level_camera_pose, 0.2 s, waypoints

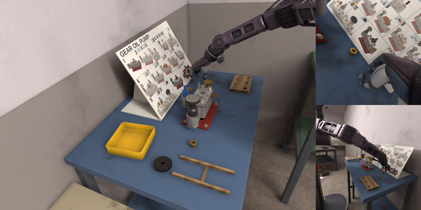R 145 496 891, 0 100 1, -99 0 16, 16, tips 13 19 105, 13 59 105, 5 36 62, -8 34 55, -18 33 49. Base. Camera 518, -6 57 82, 100 10 0
R536624473500600501401500516016t500500500i500500500m500500500r500500500l500500500 B500500500

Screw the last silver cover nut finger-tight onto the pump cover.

R536626473500600501401500516016
